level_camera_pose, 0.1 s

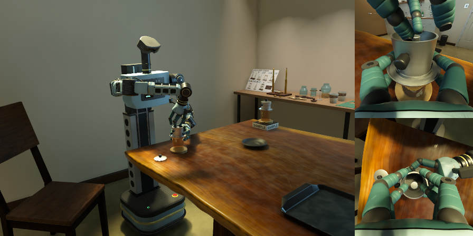R -30 438 1578, -29 92 25, 65 0 76, 21, tips 19 -19 131, 19 18 131, -19 21 132, -19 -21 132. L -20 513 1567, -35 10 -93, -94 0 35, 56, tips 19 36 131, 19 -36 131, -19 -40 131, -19 40 131. Base. Camera 609, -1 25 97, 100 5 0
R493610644471592525565500576021t500500500i500500500m500500500r500500500 L495628642465510407406500535056t500500500i500500500m500500500r500500500 B500500500

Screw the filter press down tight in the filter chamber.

R492609642461592503507500600021m500498499r500502499 L495628642465510407406500535041t500491499i501518497m501523497r501477497
